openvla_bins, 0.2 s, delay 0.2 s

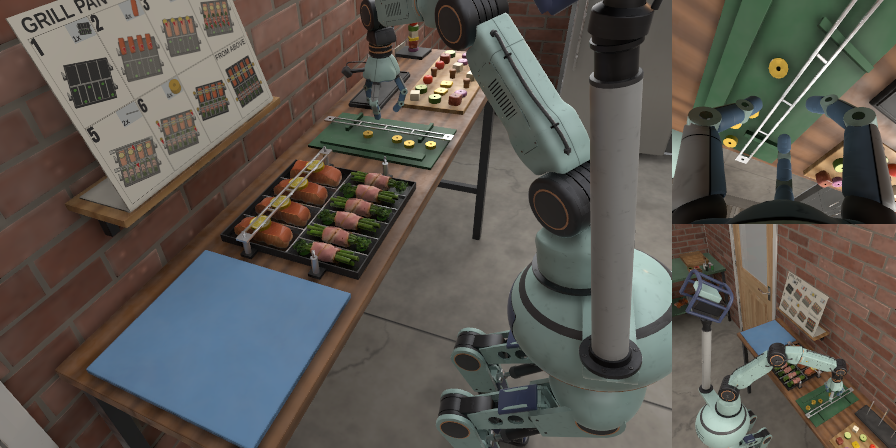R 126 -314 1355, 9 78 62, 40 -60 69, 57, tips 0 -36 146, 31 18 146, -31 18 147. Base. Camera 692, -10 -78 -62

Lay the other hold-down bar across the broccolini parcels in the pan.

130 127 130 128 130 129 103 128 128 128 128 128 128 128 128 128 128 128 128
